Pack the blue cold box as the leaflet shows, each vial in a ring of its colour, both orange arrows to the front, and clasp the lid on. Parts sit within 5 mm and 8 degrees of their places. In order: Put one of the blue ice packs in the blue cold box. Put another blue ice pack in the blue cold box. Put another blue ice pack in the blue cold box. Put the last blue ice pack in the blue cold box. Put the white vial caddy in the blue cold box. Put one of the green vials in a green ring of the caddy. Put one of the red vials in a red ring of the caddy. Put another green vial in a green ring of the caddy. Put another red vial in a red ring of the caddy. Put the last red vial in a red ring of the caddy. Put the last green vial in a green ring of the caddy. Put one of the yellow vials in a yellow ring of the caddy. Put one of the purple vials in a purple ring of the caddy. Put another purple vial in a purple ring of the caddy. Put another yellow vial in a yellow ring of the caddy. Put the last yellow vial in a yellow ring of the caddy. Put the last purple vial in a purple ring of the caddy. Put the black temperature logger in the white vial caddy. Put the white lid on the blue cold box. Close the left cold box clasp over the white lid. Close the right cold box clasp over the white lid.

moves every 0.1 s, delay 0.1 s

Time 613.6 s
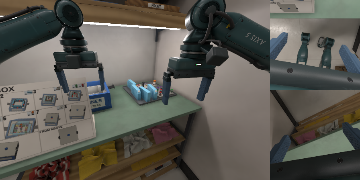C525 R539542319500600500402500481110e602521301 L456539332501600500598499518110e408517285 E490525

hold
R505504501500505500500
R513511503500512500500e513501489
R520516505500517500500e520499481
R522517506501519500500e520499480
R522517506501519500500e518506484
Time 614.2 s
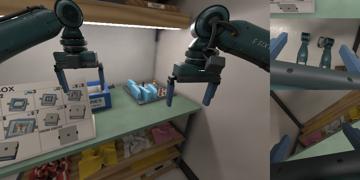C525 R544546320500600500400500499110e607521297 L456539332501600500598499518110e408517285 E490525

R522517505500519500500e516510487
R522518505500520500500
R522518505500520500500
R522518506500520500500
R522517506500519500500
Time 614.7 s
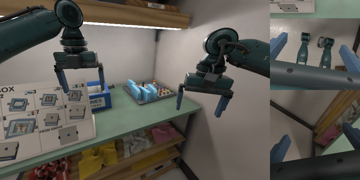C525 R557557323499600500407499538110e617528289 L456539332501600500598499518110e408517285 E490525

R522517505500519499500
R522518505500519499500
R522518505500519500500
R522517504501520500500
R522516503501520500500
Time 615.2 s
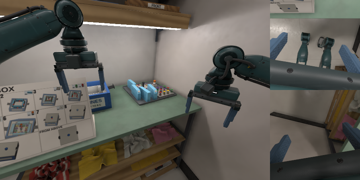C525 R567565326499600500424500565110e622533284 L456539332501600500598499518110e408517285 E490525

R522516503500519500500
R522515502500519500500
R522515501500520499500
R522514499500520499500
R522513499500519500500
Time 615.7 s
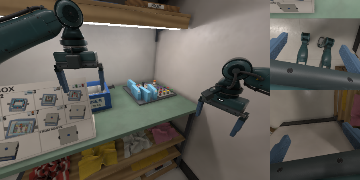C525 R578573327500600500452500588110e627539276 L456539332501600500598499518110e408517285 E490525

R522513498501519500500
R522512497501519500500
R522511496500519500500
R522511495500520500460
R522511494500520499460
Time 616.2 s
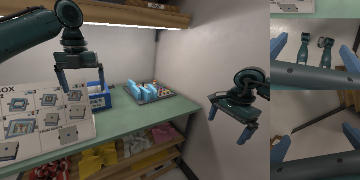C525 R591581325500600500489500599109e631545266 L456539332501600500598499518110e408517285 E490525

R522510493500519499460
R522509492500519500460
R522508491501519500460
R523507490501520500466
R522507490500520500500
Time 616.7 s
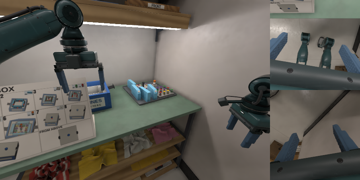C525 R601585322500600501521499598068e633548258 L456539332501600500598499518110e408517285 E490525

R522507489500519500500e501510482
R522506488500519499500e501511482
R523505486500519500500
R523505486500519500500
R522505485500520500500
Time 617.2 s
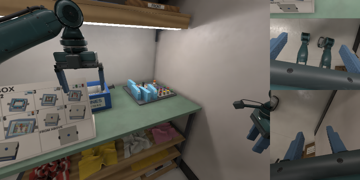C525 R614589315499600500556500583047e634554246 L456539332501600500598499518110e408517285 E490525

R522504484500520499500
R522503483500519499500e499499479
R522503482500519500500e499491476
R522503482500519500500e498490477
R522502483500519500500e498488478
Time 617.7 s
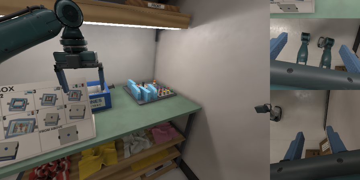C525 R625590307500600500580500560047e634553237 L456538332501600500598499518110e408517285 E490525

R521502484500519500500e497490480
R520502484500518500500
R515501489501512500500
R506502494500505500500
R501500499
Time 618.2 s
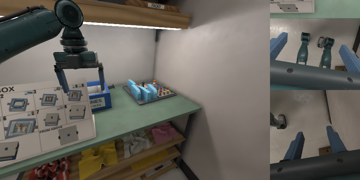C525 R634591300500600501593500536047e633550227 L456539332500600500598499518110e408517285 E490525

hold
R500500500
R500498500 L500498500
R500493500e500492500 L500492500e500492500
R500485500e500483500 L500484500e500484500
R500478500e500478500 L500478500e500478500
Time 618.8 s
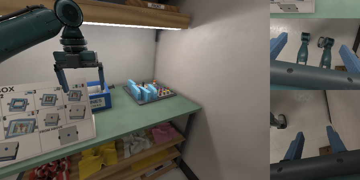C525 R634591300500600500593500536047e633550227 L456538332500600500598499518110e408517284 E490525

R500473500e500478501 L500474500e502476500
R500473501e500478501 L500473500e502476500
R500477500e500478501 L500477500e501478500
R500480500e500479500 L500480500e500480500
R500481500e500480500 L500481500e500480500
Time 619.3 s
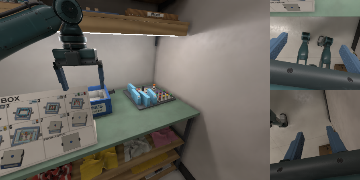C525 R634589300500600500593500536047e633549227 L456537332501600500598499518110e409515285 E490525

R500481500e500480500 L500481500e499480500
R500479500e500479500 L500479500e500479500
R500479500e500479500 L500479500e500479500
R500481500e500480499 L500481500e499480500
R500487500e500480499 L500487500e497483500
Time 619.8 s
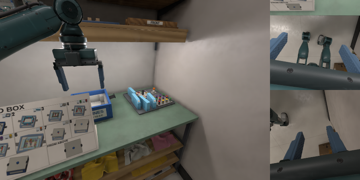C525 R634589300500600500593500536047e633550227 L456537332501600500598499518110e409516284 E490525

R500493500 L500494500
hold
hold
hold
hold
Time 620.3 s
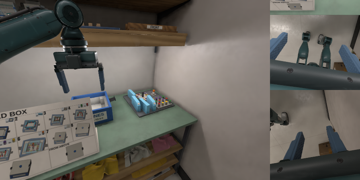C525 R634591300500600500593500536047e633550227 L456539332500600500598499518110e408517284 E490525

L500499500
B501499504
B502496511
B505493521
B507490530
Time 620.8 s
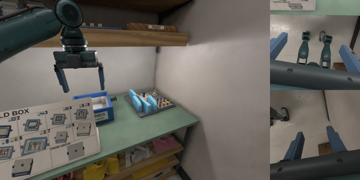C525 R634591300500600500593500536047e633550227 L456538332500600501598499518110e408517285 E490525

B509488539
B510485547
B512483555
B514481562
B516479568
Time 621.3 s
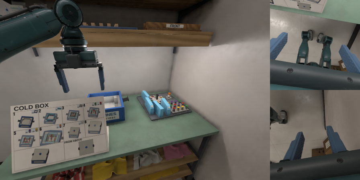C525 R634591300500600500593500536047e632550227 L456538332501600501598499518110e408517285 E490525

B518477573
B519476577
B519475580
R499500500 B519475583
B520474584
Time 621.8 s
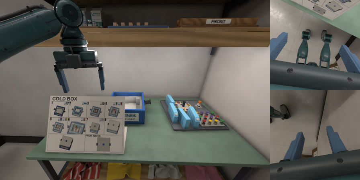C525 R634591300500600500593500536047e631550222 L456538332501600501598499518110e409517286 E490525

B520474585
B520474584
B520475582
B519476580
B518477576
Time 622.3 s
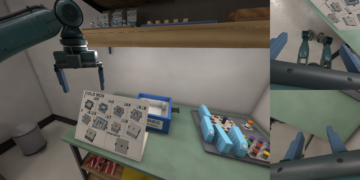C525 R634591300500600500593500536047e631550222 L456538332501600501598499518110e409517286 E490525

B517478571
B515479566
B513482559
B512484552
B510486545
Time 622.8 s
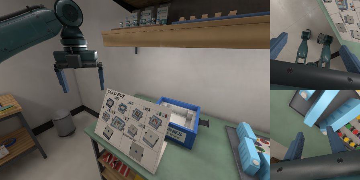C525 R634591300500600500593500536047e632550224 L456538332501600500598499518110e408517285 E490525

B508488537
B506491527
B504494518
B502497509
hold
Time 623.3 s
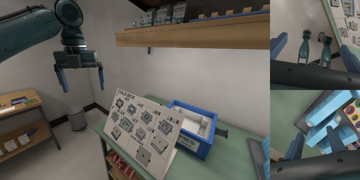C525 R634591300500600500593500536047e632550226 L456538332501600500598499518110e408517285 E490525

hold
hold
hold
hold
E489503
E463510
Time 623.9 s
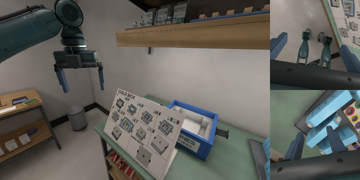C525 R633591301500600500593500536047e633550228 L456538332500600500598499519110e408517284 E490525

E429519
E396528
E374533
E368535
E378532
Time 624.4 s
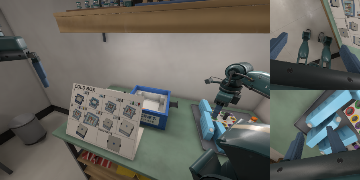C532 R591588350500600500569500572047e621548284 L416536303500600501581499558110e393514240 E465531

E404526
E440516
hold
hold
hold
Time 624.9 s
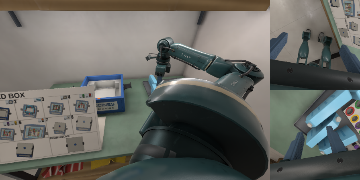C538 R535586376500600500535500594047e589545327 L394534264500600501552499586110e398512196 E441538

hold
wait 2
R503503503500508500496
R507506506500516500500
R509507507500520500500
R509507507501520500500
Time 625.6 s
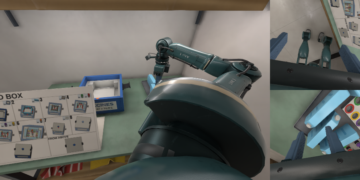C538 R536587378500600500545500590043e589545327 L394534263500600501551499586110e398512196 E441538

R509507507501520500500
R509507507500519500500e501504498
R508507507500519500500
R508507507501520500500
R508507507501520500500
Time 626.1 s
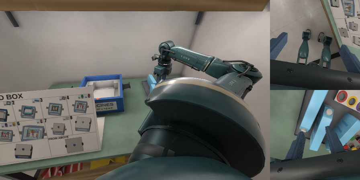C538 R540592381500600500573500568043e589546327 L394534263500600501551499586110e398513195 E441538

R509507507500520500500
R508507507500519500500
R508507507501519500500
R508506507501519500500e500503500
R508506506500518500500e500503500
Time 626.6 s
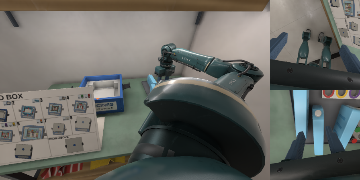C538 R545596385500600500594500534043e589546326 L394534263500600501551499586110e398513196 E441538

R505504504500511500500e500502500
R502501502500504500500
hold
hold
R501505492500500500497
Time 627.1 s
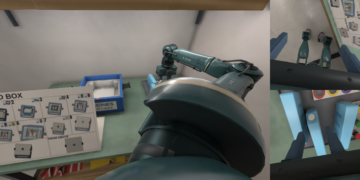C538 R547596387500600500598500521043e589545327 L394533263500600501551499586110e398512196 E441538

R502510484500499500507
R504515478
R505516476501499500500
R504515478
R503511483500499500500e507504486
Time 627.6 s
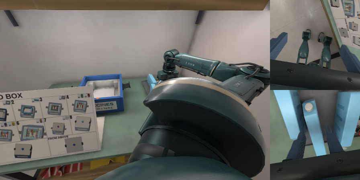C538 R548602379500600500598500522040e593546320 L394533263500600501551499586110e398512196 E441538

R502506491
hold
hold
hold
R499506501
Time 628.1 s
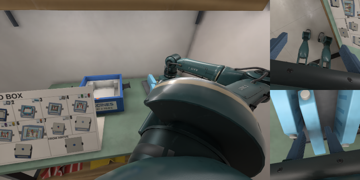C538 R549605374500600500597500523040e595547316 L394534263500600501551499586110e398512196 E441538

R499512501
R500515501
R500514501
R500509500
hold
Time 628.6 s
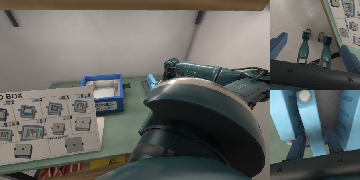C538 R548611375500600500597500523040e595547317 L394534263500600501551499586110e398512196 E441538

hold
hold
R500500500499500500481
hold
R500500500500500500500
hold
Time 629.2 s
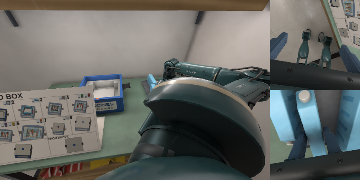C538 R548611374500600499597500523031e595547317 L394534263500600501551499586110e398512196 E441538

hold
hold
R500493500
R500480500e501502498
R499464500
R499451500
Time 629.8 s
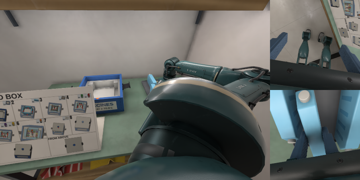C538 R548608374500600500597500523030e595547317 L394534263500600501551500586110e398512195 E441538

R494450501
R485457503500501500500
R471468506e487487523 Le500500499
R458479509500501500500e481489531
R449485510500502500500e474495537
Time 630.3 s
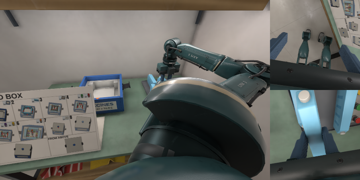C538 R540585376500600500598500522030e590541326 L394533263500600501551499586110e398512196 E441538

R446487511500502501500e470499538
R445488511500502501500e466499537
R445490511e463500536
R445493511501502500500e460502534
R445495512
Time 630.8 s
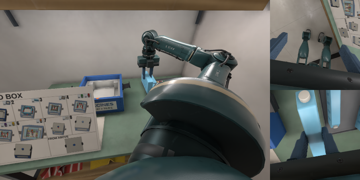C538 R515579381500600499598500519030e575541342 L394533263500600501551500586110e398512196 E441538

R446498511500502500500
R446500511
R445500511500502501500
R445499511
R447500510501502501500
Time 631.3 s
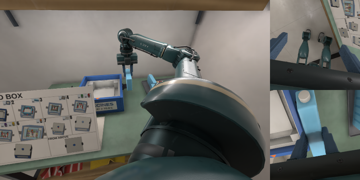C538 R487578387501600499599500516030e551542355 L394534263500600501551500586110e398512195 E441538

R451503510e453497509 Le500500501
R462507508501501500500
R477513505
R490514502
R497507501
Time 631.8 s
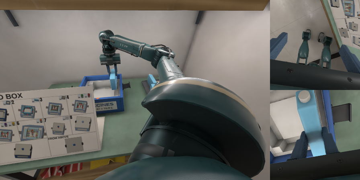C538 R464582392501600500599499514030e529542359 L394534263500600501551499586110e398512196 E441538

R500500501
hold
hold
hold
R504500494500499501500
R507502490500498501500
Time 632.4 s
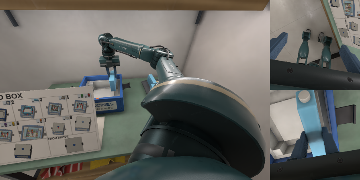C538 R464583392500600500599500514030e529542359 L394534263500600501551499586110e398512196 E441538

R506510492
R502518496
R501525499
R503528500
R504529499
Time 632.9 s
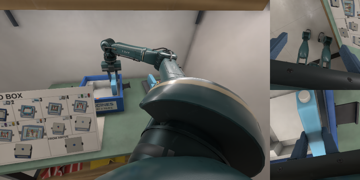C538 R466592390499600501599501515030e534545359 L394534263500600501551499586110e398512196 E441538

R503527498499499500500
R502522498
R501518498
R501511498
hold
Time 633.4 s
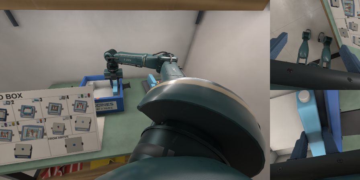C538 R467603390498600501599502515030e536548359 L394534263500600501551499586110e398512195 E441538

hold
hold
R501500498499499499515
R501500498499499499504
hold
hold
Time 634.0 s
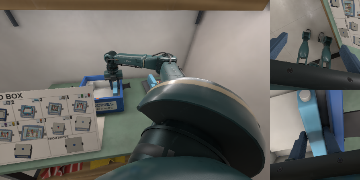C538 R466605389499600501599501516034e535548359 L394534263500600501551499586110e398512196 E441538

R501493500
R501482500500501500500
R503470501
R504464501
R511469502
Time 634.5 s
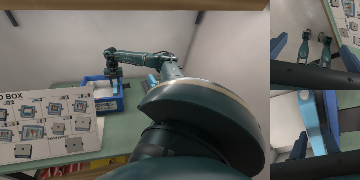C538 R467596390499600500599501515034e536546359 L394534263500600501551499586110e398512196 E441538

R523482504
R536493505500501500514
R545501506
R550505507500501499500
R551506507500502499500
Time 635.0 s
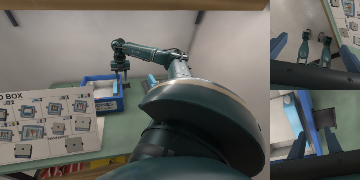C538 R481590391499600501599501514043e547544357 L394534263500600501551499586110e398512196 E441538

R551506507
R552506507
R552506507500501499500
R552506506
R551506506499501499500e527498482
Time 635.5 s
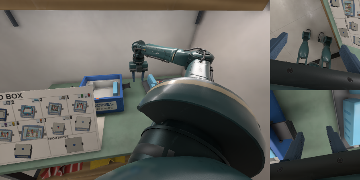C538 R508593395499600501599501512048e566541348 L394534263500600501551499586110e398512196 E441538

R550506506e523499483
R543505506500501500500e519500485
R534503504500501499500e514499488
R521502502500501499500e508497492
R509501501e503497497
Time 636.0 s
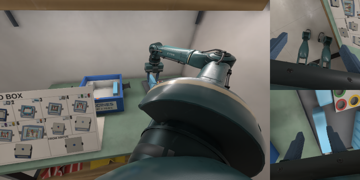C538 R531596398500600500599500510048e577540340 L394534263500600501551499586110e398512196 E441538

hold
hold
R500507489
R501515478500499500500
R502522472
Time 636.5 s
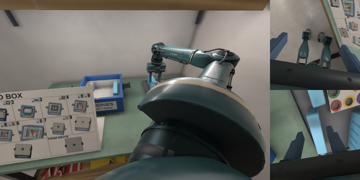C538 R534598395500600500600500510048e581539337 L394533263500600501551499586110e398512196 E441538

R502525474500499500500
R502526483500499500500e507500492
R501524493e502502498
R500515498e500504501
Re500500500
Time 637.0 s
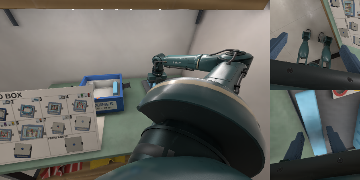C538 R535609386500600500599500511048e584538334 L394533263500600501551499586110e398512196 E441538

hold
R500500500
R500500501500500500474
hold
R500500500
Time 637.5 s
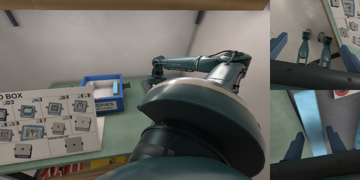C538 R534611386500600500599500511046e583538334 L394533263500600501551499586110e398512196 E441538

hold
hold
hold
R500498500
R499487500
R497473500
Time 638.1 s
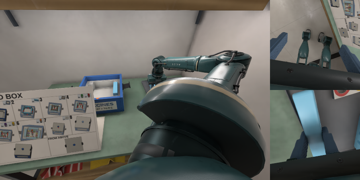C538 R534611386500600500599500511030e583538334 L394533263500600501551499586110e398512196 E441538

R489459500
R481452500
R472452499
R466456499e483505518
R461460499e476506523
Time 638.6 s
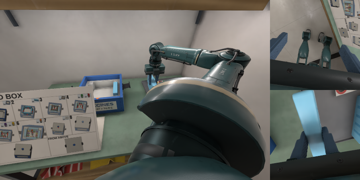C538 R527591386501600500599499512030e581538336 L394533263500600501551500586110e398512196 E441538

R458464500500500501500e472506525
R453473499e466505526
R448483499
R445493498500499500500
R444498498
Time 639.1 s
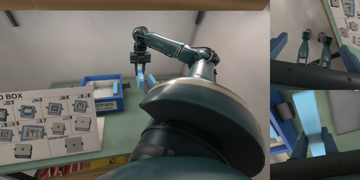C538 R505576386500600500599500512030e565541349 L394534263500600501551499586110e398512196 E441538

R445500499
R444500499
R444500498500499501500
R444499498
R445499499
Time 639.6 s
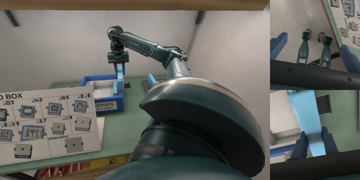C538 R475575385501600500599499513030e541543358 L394534263500600501551500586110e398512196 E441538

R445500498
R445500498
R445499499
R445499499500499500500
R445500498
